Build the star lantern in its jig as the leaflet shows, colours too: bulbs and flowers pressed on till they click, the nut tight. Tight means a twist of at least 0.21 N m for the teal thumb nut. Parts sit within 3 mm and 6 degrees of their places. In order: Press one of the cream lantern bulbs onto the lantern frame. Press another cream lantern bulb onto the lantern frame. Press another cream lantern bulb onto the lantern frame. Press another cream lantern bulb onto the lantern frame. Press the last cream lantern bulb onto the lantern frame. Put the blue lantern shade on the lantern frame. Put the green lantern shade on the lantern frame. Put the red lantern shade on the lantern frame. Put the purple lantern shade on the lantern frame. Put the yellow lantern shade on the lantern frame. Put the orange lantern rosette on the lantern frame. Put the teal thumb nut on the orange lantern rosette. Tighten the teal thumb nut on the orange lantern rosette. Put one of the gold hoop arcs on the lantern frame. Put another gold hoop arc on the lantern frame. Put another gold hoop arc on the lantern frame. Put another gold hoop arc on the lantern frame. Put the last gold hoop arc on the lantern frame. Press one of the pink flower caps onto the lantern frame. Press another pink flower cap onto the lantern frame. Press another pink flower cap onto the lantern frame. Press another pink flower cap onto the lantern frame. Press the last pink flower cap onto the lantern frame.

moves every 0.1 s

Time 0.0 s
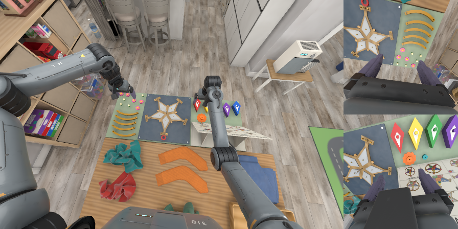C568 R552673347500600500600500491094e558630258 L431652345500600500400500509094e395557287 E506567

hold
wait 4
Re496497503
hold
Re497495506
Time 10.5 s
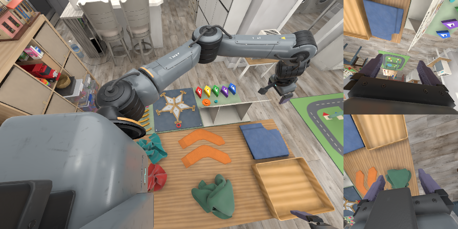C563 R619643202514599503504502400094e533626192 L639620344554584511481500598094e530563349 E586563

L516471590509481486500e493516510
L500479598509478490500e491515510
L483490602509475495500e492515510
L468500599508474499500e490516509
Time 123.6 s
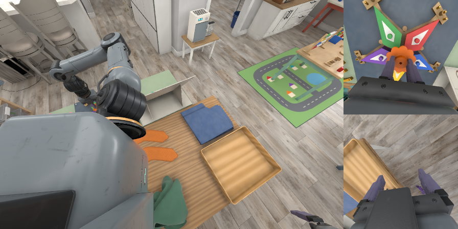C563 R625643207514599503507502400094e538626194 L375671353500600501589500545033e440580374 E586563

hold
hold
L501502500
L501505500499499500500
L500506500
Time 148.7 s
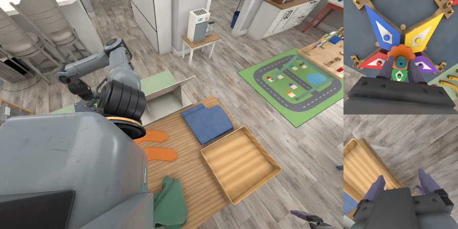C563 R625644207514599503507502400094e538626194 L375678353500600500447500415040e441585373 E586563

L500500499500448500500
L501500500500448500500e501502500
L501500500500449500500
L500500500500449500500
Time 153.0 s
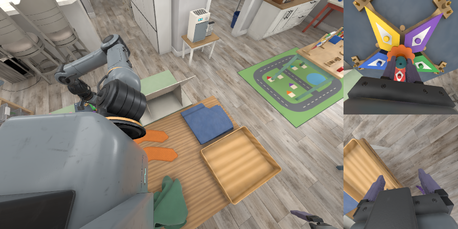C563 R625643207514599503507502400094e538626194 L375677353500600500406500534028e439582373 E586563

L500500500500551500500
L500500500500552500500
L500500500500552500500
L500501500500552500500
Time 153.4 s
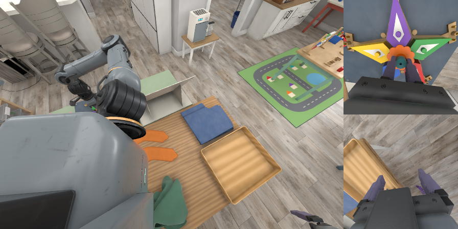C563 R625643207514599503507502400094e538626194 L375677353500600500458500591028e440582373 E586563

L500501500500552500500
L500501500500551500500
L500501500500551500500
L500501500500552500500
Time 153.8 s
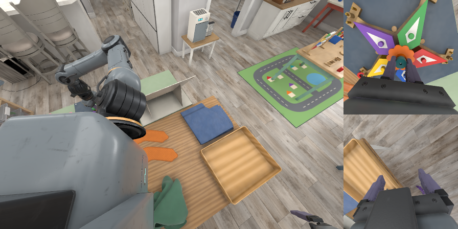C563 R625643207514599503507502400094e538626194 L375677353500600500534500594028e440583373 E586563

L500501500500552500500
L500501500500552500500
L500501500500552500500
L500501500500551500500
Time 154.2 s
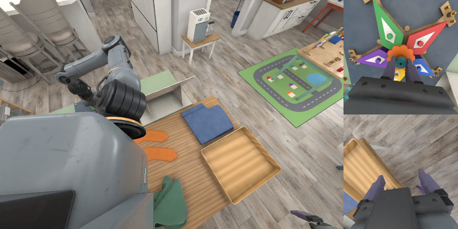C563 R625643207514599503507502400094e538626194 L375677353500600500591500542028e440583373 E586563

L500501500500551500500
L500501500500551500500
L500501500500552500500e501506499
L500501500500552500500
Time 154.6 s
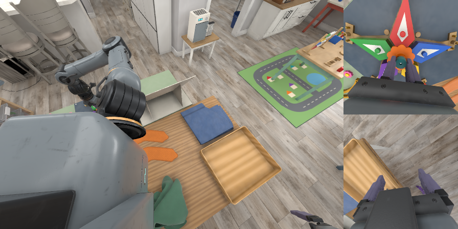C563 R625643207514599503507502400094e538626194 L375677353500600500594500466028e440584373 E586563

L500501500500552500500
L500501500500552500500
L500501500500551500500
L500501500500551500500
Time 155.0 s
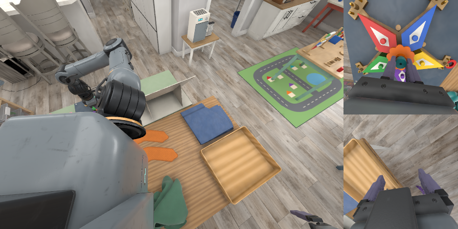C563 R625644207514599503507502400094e538626194 L375678353500600500542500409028e441585373 E586563

L500501500500552500500
L500501500500552500500
L500501500500552500500
L500501500500552500500
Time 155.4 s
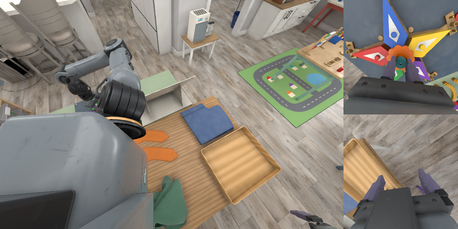C563 R625644207514599503507502400094e538626194 L375678353500600500465500406028e441586373 E586563

L500501500500551500500
L500501500500550500500
L500501500500534500500
L500501500500514500500
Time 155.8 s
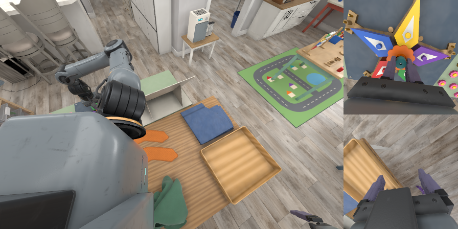C563 R625644207514599503507502400094e538626194 L375678353500600500416500446028e441586373 E586563

hold
hold
L500501500500499500512
hold
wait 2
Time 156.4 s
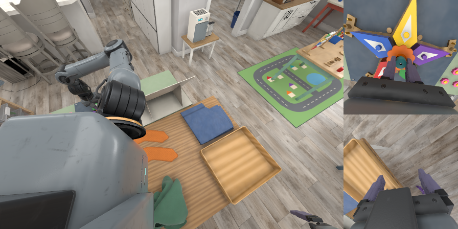C563 R625644207514599503507502400094e538626194 L375678353500600500413500451031e441586373 E586563

hold
hold
L500500501500498500500
L500500501500482500500
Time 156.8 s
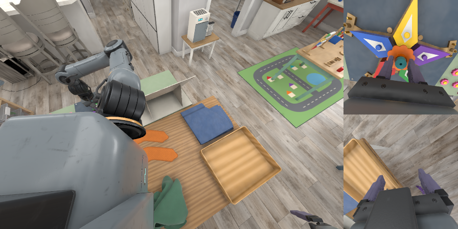C563 R625644207514599503507502400094e538626194 L375678353500600500414500450040e441587373 E586563

L500500500500462500500
L500499499500451500500
L499499500500449500500
L499500500500448500500
